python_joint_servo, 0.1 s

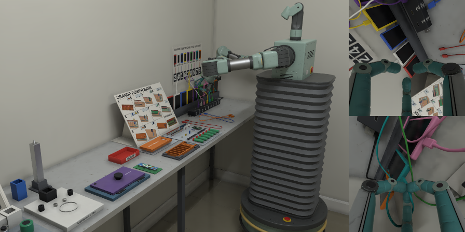R joints 67 21 -24 46 64 -102 33, 738 -341 179, 39 0 -92, 92 1 39, 1, tips 0 -10 131, 7 4 132, -6 5 132. L joints 80 37 -89 120 67 -103 118, 579 140 218, 71 1 -71, -71 -1 -71, 27, tips 0 21 133, 19 -11 132, -19 -11 133. Torso joints 385. Base. Camera -487 2041 679, 53 -80 -29, -84 -55 0
right.servo_j([1.167, 0.364, -0.426, 0.806, 1.108, -1.784, 0.575])
right.gripper.move(0.001)
right.move_thumb(0.000, -0.010, 0.131)
right.move_index(0.007, 0.004, 0.132)
right.move_middle(-0.006, 0.005, 0.132)
left.servo_j([1.395, 0.640, -1.559, 2.096, 1.178, -1.799, 2.064])
left.gripper.move(0.027)
left.move_thumb(0.000, 0.021, 0.133)
left.move_index(0.019, -0.011, 0.132)
left.move_middle(-0.019, -0.011, 0.133)
torso.move(0.385)
base.move(0.000, 0.000, 0.000)

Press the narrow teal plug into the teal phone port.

right.servo_j([1.165, 0.364, -0.426, 0.802, 1.107, -1.780, 0.572])
right.gripper.move(0.000)
right.move_thumb(0.000, -0.014, 0.132)
right.move_index(0.009, 0.005, 0.131)
right.move_middle(-0.009, 0.006, 0.131)
left.servo_j([1.396, 0.641, -1.559, 2.098, 1.179, -1.801, 2.066])
left.move_thumb(0.000, 0.020, 0.133)
